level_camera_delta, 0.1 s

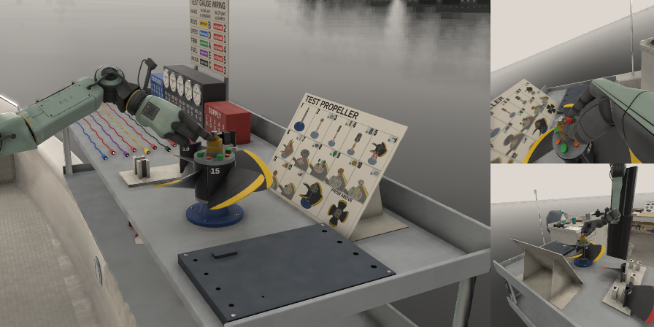R -95 366 1257, 76 57 32, 38 0 -92, 7, tips 20 38 149, 21 73 150, 8 54 76, -13 52 68. Base. Camera 1466, 0 33 94, 100 -1 0

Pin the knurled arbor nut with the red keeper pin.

R500500500500500500507t499496500i499505500m500499509r500497508
